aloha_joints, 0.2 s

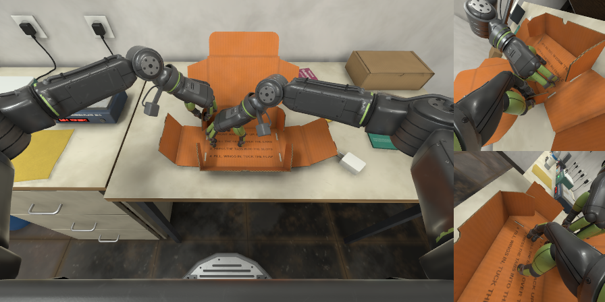R joints 78 28 -92 88 98 -49 -33, 475 0 17, 1 0 -100, 8 100 0, 65, tips 15 7 124, 24 87 125, 7 87 125, -10 41 65, -21 39 58. L joints 78 37 -82 88 98 -54 -50, 534 73 75, 24 -1 -97, 1 100 -1, 0, tips 15 -40 124, 23 -54 125, 6 -54 124, -10 -40 64, -21 -39 58. Torso joints 411. Base. Head 0 55. Camera 92 0 519, 57 0 -82, 0 -100 0
[1.368, 0.642, -1.435, 1.538, 1.704, -0.946, -0.869, 0.00, 0.015, -0.040, 0.124, 0.023, -0.054, 0.125, 0.006, -0.054, 0.124, -0.010, -0.040, 0.064, -0.021, -0.039, 0.058, 1.355, 0.487, -1.604, 1.536, 1.711, -0.853, -0.569, 0.68, 0.015, 0.007, 0.124, 0.024, 0.087, 0.125, 0.007, 0.087, 0.125, -0.010, 0.041, 0.065, -0.021, 0.039, 0.058, 0.411, 0.000, 0.000, 0.000, 0.001, 0.960]

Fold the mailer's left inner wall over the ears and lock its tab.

[1.377, 0.697, -1.490, 1.672, 1.621, -0.858, -0.784, 0.00, 0.018, -0.060, 0.116, 0.021, -0.045, 0.121, 0.005, -0.046, 0.121, -0.010, -0.040, 0.061, -0.020, -0.039, 0.055, 1.338, 0.480, -1.624, 1.519, 1.696, -0.853, -0.572, 0.71, 0.015, 0.005, 0.124, 0.024, 0.088, 0.126, 0.006, 0.088, 0.126, -0.010, 0.041, 0.065, -0.021, 0.039, 0.058, 0.409, 0.000, 0.000, 0.000, -0.001, 0.958]
